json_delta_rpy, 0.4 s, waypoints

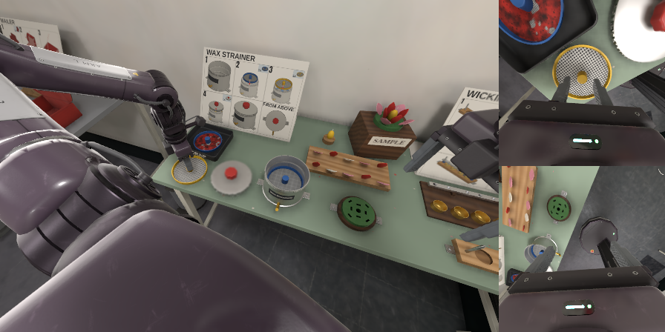R 414 -82 317, -1 0 -100, -64 -77 0, 110. L 297 498 47, 0 0 -100, -33 -95 0, 44. Camera 111 51 582, 47 39 -79, 64 -77 0

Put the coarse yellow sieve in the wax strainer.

{"right": {"position": {"x": 0.1, "y": 0.2, "z": -0.1}}, "left": {"position": {"x": 0.2, "y": 0.2, "z": -30.5}}}
